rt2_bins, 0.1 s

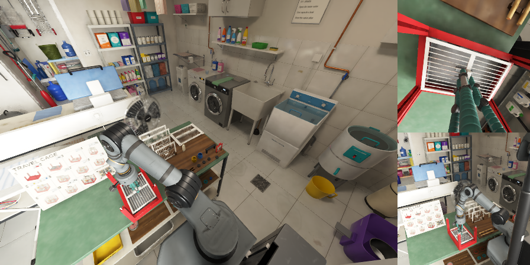R 556 181 70, 0 0 -100, -46 -89 0, 19. Base. Camera 6 117 889, 59 -47 -66, -62 -78 0

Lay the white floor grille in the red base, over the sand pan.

0 128 128 127 128 128 128 255 128 128 128
